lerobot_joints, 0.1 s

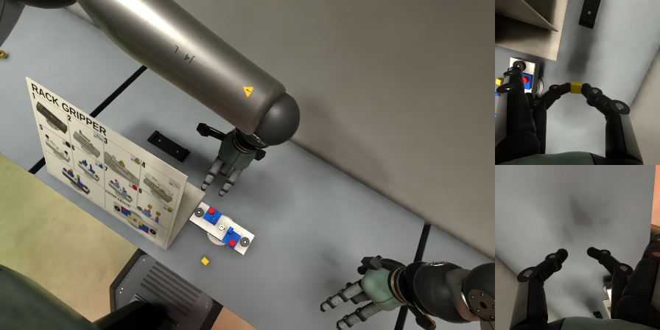R joints 115 77 -125 119 -79 0 -34, 402 -418 1003, -1 0 -100, -96 27 1, 30, tips 0 -25 145, 23 103 129, 0 23 147, -23 103 129. L joints 110 -8 -121 87 -72 23 11, 482 -10 1011, -3 25 -97, 98 18 2, 11, tips 0 13 144, 23 -87 141, 0 -16 146, -23 -81 144. Torso joints 828. Base. Camera 274 -121 1582, 37 10 -93, 51 -85 11
{"right_j1.pos": 115.5, "right_j2.pos": 77.3, "right_j3.pos": -124.6, "right_j4.pos": 119.1, "right_j5.pos": -79.0, "right_j6.pos": 0.1, "right_j7.pos": -34.2, "right_grip.pos": 24, "right_thumb_x.pos": 0.0, "right_thumb_y.pos": -24.7, "right_thumb_z.pos": 144.6, "right_index_x.pos": 23.0, "right_index_y.pos": 103.0, "right_index_z.pos": 128.9, "right_middle_x.pos": 0.0, "right_middle_y.pos": 22.9, "right_middle_z.pos": 146.7, "right_ring_x.pos": -23.0, "right_ring_y.pos": 102.7, "right_ring_z.pos": 129.1, "left_j1.pos": 109.8, "left_j2.pos": -8.2, "left_j3.pos": -121.5, "left_j4.pos": 87.3, "left_j5.pos": -71.5, "left_j6.pos": 23.2, "left_j7.pos": 11.4, "left_grip.pos": 9, "left_thumb_x.pos": 0.0, "left_thumb_y.pos": 13.3, "left_thumb_z.pos": 144.1, "left_index_x.pos": 23.0, "left_index_y.pos": -87.1, "left_index_z.pos": 141.2, "left_middle_x.pos": 0.0, "left_middle_y.pos": -15.5, "left_middle_z.pos": 146.1, "left_ring_x.pos": -23.0, "left_ring_y.pos": -81.5, "left_ring_z.pos": 144.1, "t1.pos": 827.5, "forward.pos": 0.0, "left.pos": 0.0, "turn_left.pos": 0.0}

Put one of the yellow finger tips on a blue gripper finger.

{"right_j1.pos": 115.3, "right_j2.pos": 77.2, "right_j3.pos": -124.7, "right_j4.pos": 119.0, "right_j5.pos": -78.8, "right_j6.pos": 0.1, "right_j7.pos": -34.3, "right_grip.pos": 24, "right_thumb_x.pos": 0.0, "right_thumb_y.pos": -24.6, "right_thumb_z.pos": 144.6, "right_index_x.pos": 23.0, "right_index_y.pos": 103.0, "right_index_z.pos": 129.1, "right_middle_x.pos": 0.0, "right_middle_y.pos": 23.3, "right_middle_z.pos": 146.7, "right_ring_x.pos": -23.0, "right_ring_y.pos": 102.7, "right_ring_z.pos": 129.3, "left_j1.pos": 112.1, "left_j2.pos": -10.1, "left_j3.pos": -117.2, "left_j4.pos": 95.4, "left_j5.pos": -71.7, "left_j6.pos": 22.4, "left_j7.pos": 17.4, "left_grip.pos": 0, "left_thumb_x.pos": 0.0, "left_thumb_y.pos": -10.0, "left_thumb_z.pos": 131.5, "left_index_x.pos": 23.0, "left_index_y.pos": -87.4, "left_index_z.pos": 141.0, "left_middle_x.pos": 0.0, "left_middle_y.pos": 22.4, "left_middle_z.pos": 124.1, "left_ring_x.pos": -23.0, "left_ring_y.pos": -81.4, "left_ring_z.pos": 144.1, "t1.pos": 828.7, "forward.pos": -0.1, "left.pos": 0.2, "turn_left.pos": 0.0}
